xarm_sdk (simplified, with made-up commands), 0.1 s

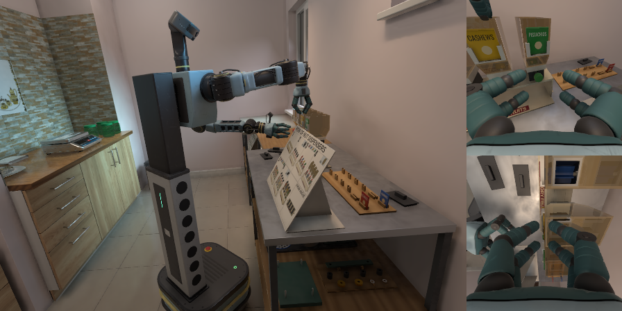R 597 -279 286, 1 -2 -100, 71 -70 2, 13, tips 19 -15 131, 19 14 131, -19 14 131, -19 -14 131. L 480 -276 196, 42 -90 -14, -91 -42 0, 48, tips 19 32 115, 19 -32 115, -19 -32 115, -19 32 115. Base. Camera -611 -977 494, 66 69 -30, 70 -71 -9
right.set_servo_cartesian([597.3, -279.2, 286.3, 178.8, 0.2, 45.6])
right.set_gripper_position(97)
right.move_thumb(18.6, -14.6, 131.2)
right.move_index(18.6, 14.4, 131.1)
right.move_middle(-18.6, 14.4, 131.1)
right.move_ring(-18.6, -14.4, 130.8)
left.set_servo_cartesian([480.3, -276.2, 196.2, 178.7, -81.7, -63.6])
left.set_gripper_position(362)
left.move_thumb(18.6, 31.9, 115.4)
left.move_index(18.6, -31.9, 115.4)
left.move_middle(-18.6, -31.6, 115.2)
left.move_ring(-18.6, 31.8, 115.5)
base.move(0.0, 0.0, 0.0)

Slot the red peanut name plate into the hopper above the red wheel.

right.set_servo_cartesian([596.0, -281.6, 298.3, 178.8, 0.2, 45.6])
right.set_gripper_position(134)
right.move_thumb(18.6, -16.6, 131.2)
right.move_index(18.6, 17.4, 131.1)
right.move_middle(-18.6, 17.3, 131.1)
right.move_ring(-18.6, -17.4, 130.8)
left.set_gripper_position(360)
left.move_thumb(18.6, 32.5, 116.0)
left.move_index(18.6, -32.0, 114.9)
left.move_middle(-18.6, -32.0, 115.3)
left.move_ring(-18.6, 32.0, 115.1)
